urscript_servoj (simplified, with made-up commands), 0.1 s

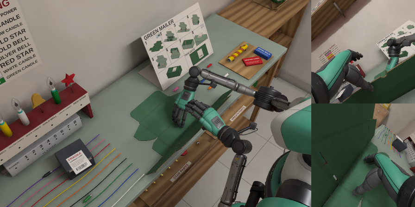R joints 54 34 -30 66 85 -95 -73, 537 -232 16, -12 5 -99, 3 100 4, 96, tips 15 -13 122, 21 105 124, 4 107 125, -13 107 122, -28 104 102. L joints 33 7 -60 128 -33 -71 45, 447 -114 218, 70 -25 -67, -63 21 -75, 96, tips 15 11 123, 21 -106 124, 4 -106 125, -13 -107 122, -28 -104 102. Torso joints 220. Base. Camera 221 587 1142, 33 -55 -76, -86 -51 0
right: servoj([0.9358, 0.6016, -0.5264, 1.1527, 1.4884, -1.6581, -1.2691])
right: rq_move(0)
right: set_thumb([0.015, -0.013, 0.122])
right: set_index([0.021, 0.105, 0.124])
right: set_middle([0.004, 0.107, 0.125])
right: set_ring([-0.013, 0.107, 0.122])
right: set_little([-0.028, 0.104, 0.102])
left: servoj([0.5762, 0.1186, -1.0464, 2.2390, -0.5804, -1.2406, 0.7808])
left: rq_move(0)
left: set_thumb([0.015, 0.011, 0.123])
left: set_index([0.021, -0.106, 0.124])
left: set_middle([0.004, -0.106, 0.125])
left: set_ring([-0.013, -0.107, 0.122])
left: set_little([-0.028, -0.104, 0.102])
set_torso([0.220])
set_base([0.000, 0.000, 0.0000])

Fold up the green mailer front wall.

right: servoj([0.9370, 0.5942, -0.5426, 1.1392, 1.4692, -1.6539, -1.2628])
right: set_thumb([0.014, -0.010, 0.123])
right: set_middle([0.002, 0.106, 0.126])
left: servoj([0.4791, 0.1635, -1.1054, 2.2906, -0.6865, -1.2245, 0.8143])
left: set_thumb([0.015, 0.010, 0.123])
set_base([0.000, 0.000, 0.0003])
